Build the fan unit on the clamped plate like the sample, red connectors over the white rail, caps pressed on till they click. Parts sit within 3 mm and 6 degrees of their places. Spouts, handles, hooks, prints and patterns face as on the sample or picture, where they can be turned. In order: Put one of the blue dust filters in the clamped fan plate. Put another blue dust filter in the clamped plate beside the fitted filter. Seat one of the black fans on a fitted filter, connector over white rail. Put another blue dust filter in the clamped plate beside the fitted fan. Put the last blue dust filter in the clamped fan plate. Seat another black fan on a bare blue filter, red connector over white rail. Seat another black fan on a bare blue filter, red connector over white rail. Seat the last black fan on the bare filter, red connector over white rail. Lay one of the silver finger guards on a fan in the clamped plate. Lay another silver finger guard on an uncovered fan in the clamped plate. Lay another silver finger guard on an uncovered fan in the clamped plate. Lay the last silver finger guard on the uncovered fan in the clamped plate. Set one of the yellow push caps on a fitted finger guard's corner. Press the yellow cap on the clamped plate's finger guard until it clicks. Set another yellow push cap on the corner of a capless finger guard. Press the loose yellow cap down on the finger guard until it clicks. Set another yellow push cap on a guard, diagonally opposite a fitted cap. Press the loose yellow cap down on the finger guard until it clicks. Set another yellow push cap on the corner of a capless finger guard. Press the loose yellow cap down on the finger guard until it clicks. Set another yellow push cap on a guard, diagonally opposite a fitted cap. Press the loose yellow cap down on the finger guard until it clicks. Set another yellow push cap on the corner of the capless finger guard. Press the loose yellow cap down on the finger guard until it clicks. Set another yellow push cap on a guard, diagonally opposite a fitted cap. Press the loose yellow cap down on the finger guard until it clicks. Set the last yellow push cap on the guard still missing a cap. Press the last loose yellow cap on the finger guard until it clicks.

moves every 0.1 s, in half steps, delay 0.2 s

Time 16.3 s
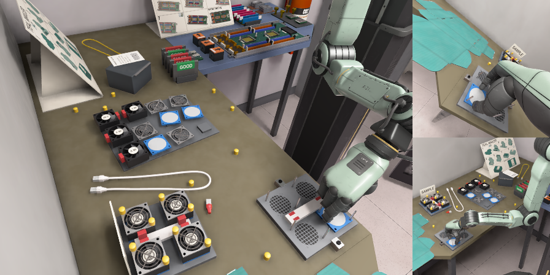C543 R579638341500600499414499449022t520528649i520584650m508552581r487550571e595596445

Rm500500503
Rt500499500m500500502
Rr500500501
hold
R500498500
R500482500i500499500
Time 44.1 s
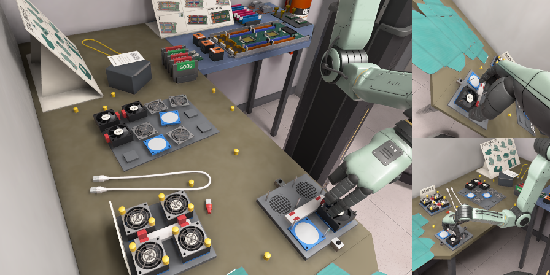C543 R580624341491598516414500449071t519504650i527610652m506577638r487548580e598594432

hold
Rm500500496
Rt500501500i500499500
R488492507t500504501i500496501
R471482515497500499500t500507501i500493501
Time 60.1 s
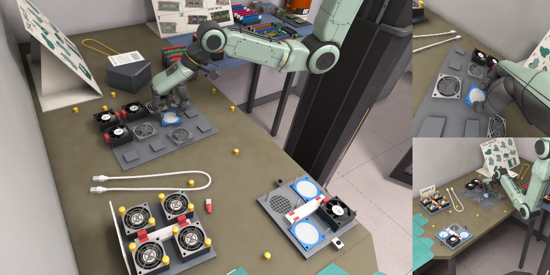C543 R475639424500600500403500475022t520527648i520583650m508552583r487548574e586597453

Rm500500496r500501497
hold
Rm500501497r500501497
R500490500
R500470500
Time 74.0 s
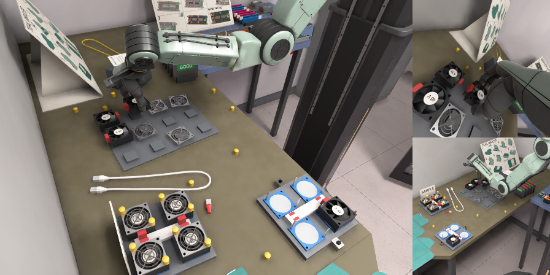C543 R450629426513599511438500578055t519519648i530593650m508593650r486551568e545581432

R598496446500468500500
R596498446501468497500t501513498i499494499
R596498446501466497500i499494500m499493499
R597498445499466498500t501512499
R598498446499468498500
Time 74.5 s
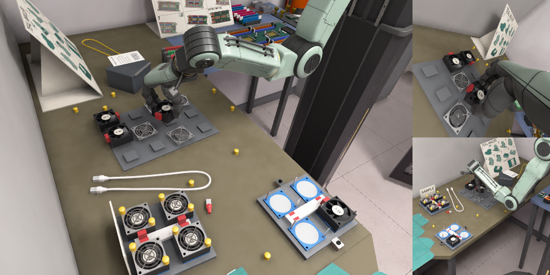C543 R477624411508599515415499553055t519519649i531593650m509593650r486551568e568592436

R597498447501468497500
R596498446501466497500
R597498445499466498500t501511498i500495499m500495498
R598498446499468498500
R597498447499468498500m500495499
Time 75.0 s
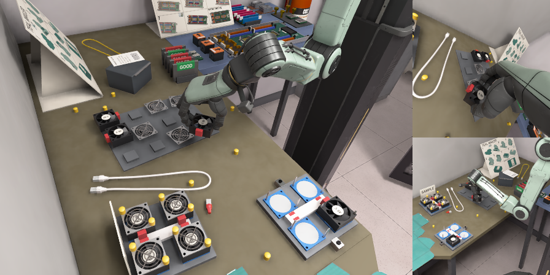C543 R501623398504598517404499527055t519519649i531593650m508593650r486551568e585596444

R596498446498466497500t500513498m500494499
R596496446498466497500t501516498i499493499m500493499
R597496445501468497500m500492498
R597498445501468497500
R598498446499466498500
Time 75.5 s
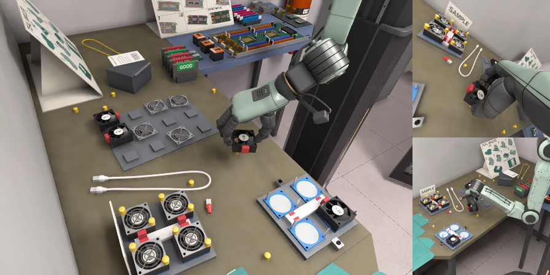C543 R530622381497598517400499492055t519519648i531593650m508593650r486551568e593597451

R598498446499466498500
R595498449498468497500
R587504451500468496500
R576512455501470497500
R553520468499480498500
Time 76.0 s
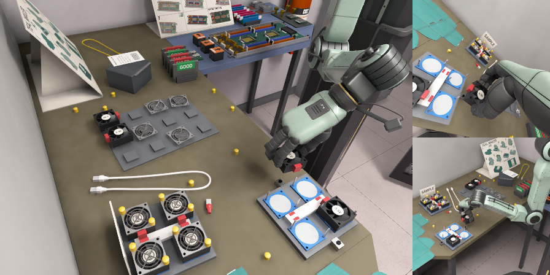C543 R556621367492598516408499462055t520519648i530593650m508593650r486551568e594597452

R530528484t501514498
R513522495
hold
hold
hold
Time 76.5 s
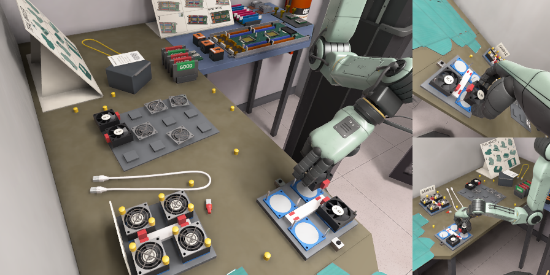C543 R568626360490598515414499448055t520519648i530593650m508593650r486551568e595597452

R499502498501498497500
R497506499
R498510501
R501514502
R500518500
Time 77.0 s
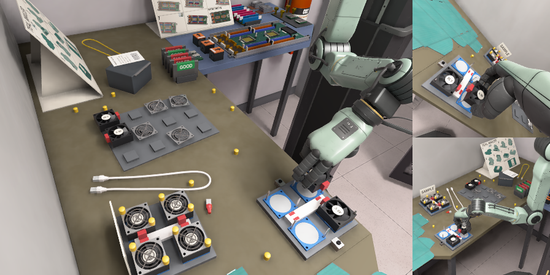C543 R568627359492599515415501448055t520519648i530593650m508593650r486551568e595597452

R500522500
R500526500
R500528500
R500524500
R500516500
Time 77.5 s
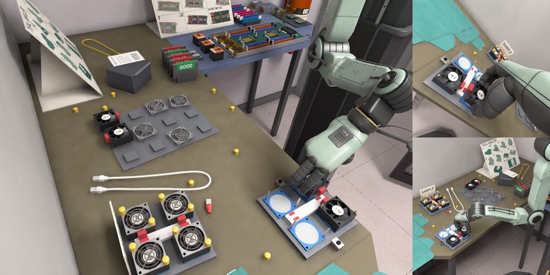C543 R568633359492599515415501448055t520519648i530593650m508593650r486551568e594597454

R500508500
hold
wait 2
Rt500507500i500497500m500496500
Rt501500500i500499500m500499500
Rt500499500i500501500m500501500
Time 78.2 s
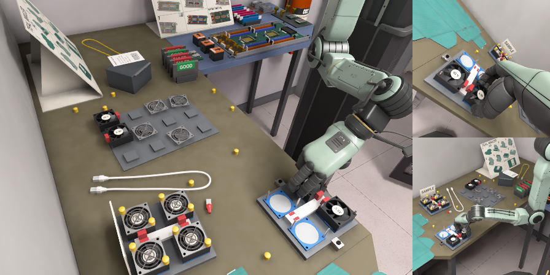C543 R568636359492599515415501448055t520519648i530593650m508593650r486551568e594597455

hold
Rt499500500i500501500m500501500
Rt500499500i500502500m500501500
Rt500495500i500505500m500505500r500500501
Rt500492500i500508500m500508500r500498505
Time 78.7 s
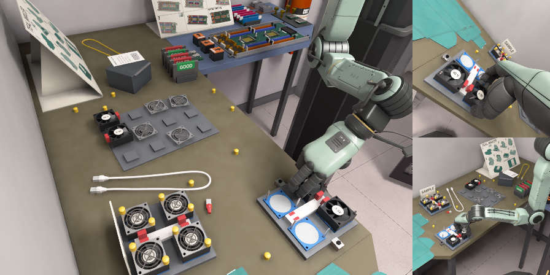C543 R568636359492599515415501448059t520517649i531594650m508594650r486551568e594597455

Rr500499506
Rt500496500r501499506
Rt500499500m500502500r501499506
Rr501499505
Rr500499504
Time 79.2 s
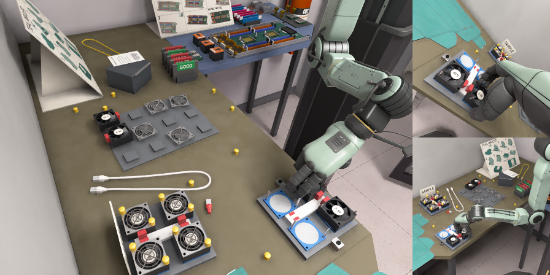C543 R568636359492599515415501448074t519509649i531602650m509602650r486550574e594597455

hold
R500490500
R500470500
R489450504
R469434514499500498500
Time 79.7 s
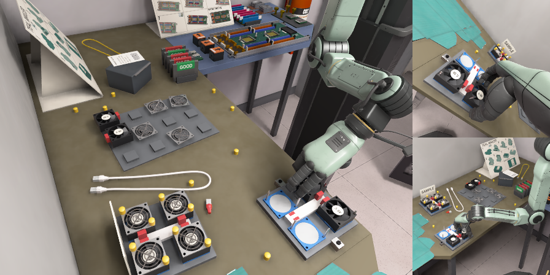C543 R568635360492599515415501448075t519509649i531603650m509603650r487549579e594597455

R442444523497500499500
R415472534497500499500
R403492541497498499500
R403498541497498499500
R404500538497500499500
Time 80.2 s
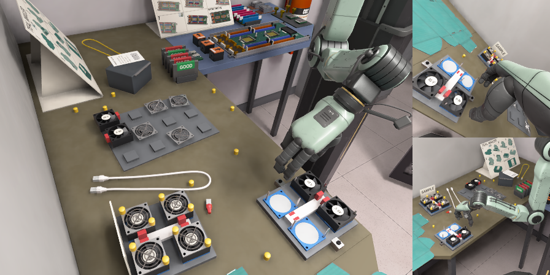C543 R556623364493599513415501447075t519509649i531603650m509603650r487549579e595597456

R404502538
R404502538497500502500
R404502538496500500500
R403502541
R402502539498500501500
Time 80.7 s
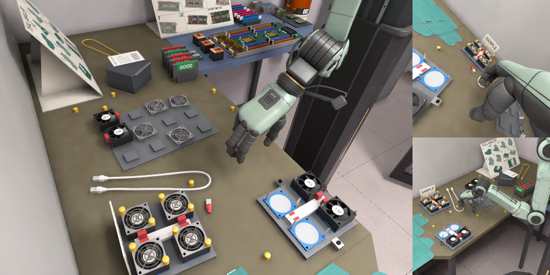C543 R530622375495599510416501446075t519509649i531603650m509603650r487549579e597597458

R400502538496500500500
R399500541
R399500541498500501500
R401502540497500499500
R399502541497500499500
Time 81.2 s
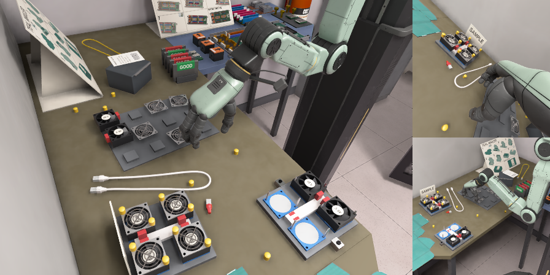C543 R502623386496600507416501446075t519509649i531603650m509603650r487549579e591597451

R399500541497500499500
R401500540
R401500540498500501500
R401500540497500499500
R401500540496500500500
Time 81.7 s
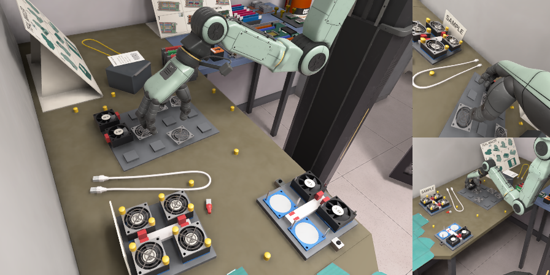C543 R474623398498600505416501446075t519509649i531603650m509603650r487549579e573594446

R401500540
R401500540498500501500
R404504538497500499500
R410512537497500499500
R425520530498500501500
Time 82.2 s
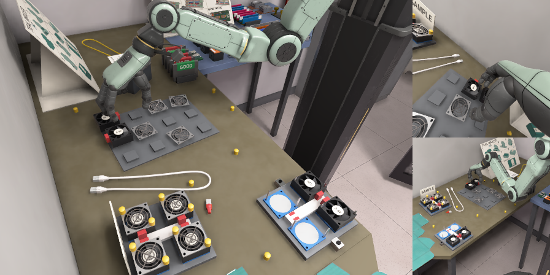C543 R447623409499600502416501445075t519509649i531603650m509603650r487549579e551587445

R453528519498500501500
R479530508
R496518500
hold
hold
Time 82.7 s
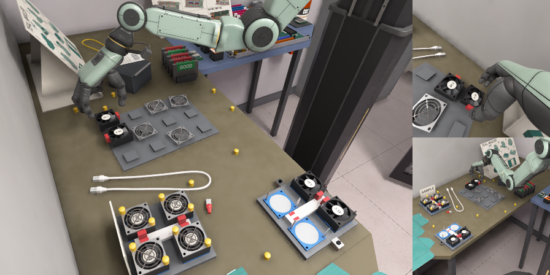C543 R430629416501600500417501445075t519509649i531603650m509603650r487549579e537579447

hold
R501516497
R501530497
R502536499
R500530500
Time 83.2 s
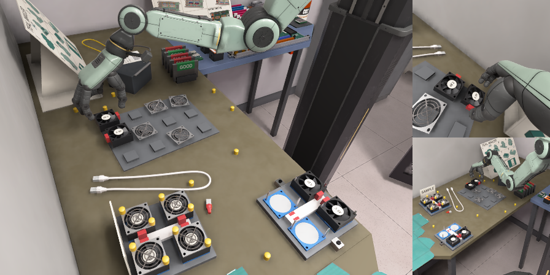C543 R430631416500600500417500445075t519509649i531603650m509603650r487549579e537579447

R500518500
hold
hold
hold
Rt500504500i500496500m500496500
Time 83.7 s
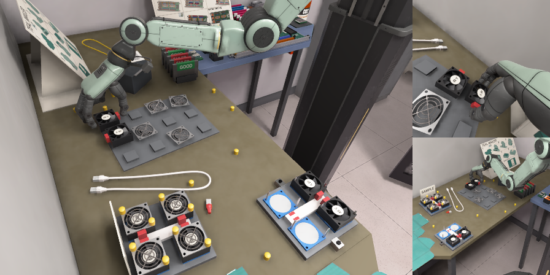C543 R430637416500600500417500445075t519509649i531603650m509603650r487549579e537579447

Rt500505500i500495500m500495500
Rt500505500i500495500m500495500
Rt500505500i500496500m500496500
Rt500505500i500498500
Rt501515499i499494500m499494499r500500497
Rt502525497i499489499m499489498
Rt502525497i499488499r500500496
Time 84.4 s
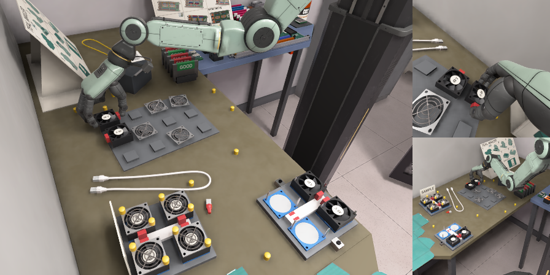C543 R430637416500600500417500445066t519513649i531598650m509598650r487549579e537579447

Ri499486498m500487497r500500497
Rt501521498i500488499m500488498r500500497
Rt500519498i500489499m500490498r500500497
Rt500517498i500491499m500491498r500501497
Rt500515498i499492499m500492498r500501497
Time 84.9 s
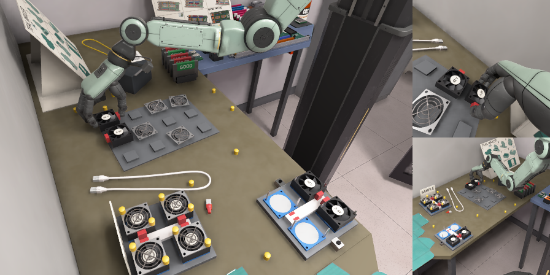C543 R430637416500600500417500445063t520515649i531597650m508597650r487549574e537579447

Rt501514499i499493500m500493499r500501497
R500488500t501513499m500494499r500501497
R500468500i500494500
R514450492500492500500r500501498
R540442477500480500500r500501499
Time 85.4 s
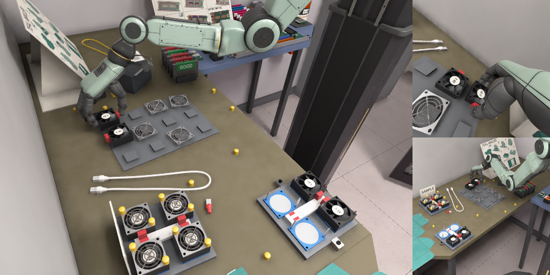C543 R430635416500600500417500445064t519514649i531597650m509597650r487550569e537579447

R564454460500472500500
R581474445500468500500
R592490439500468500500
R593496438501468497500
R594498440501468497500
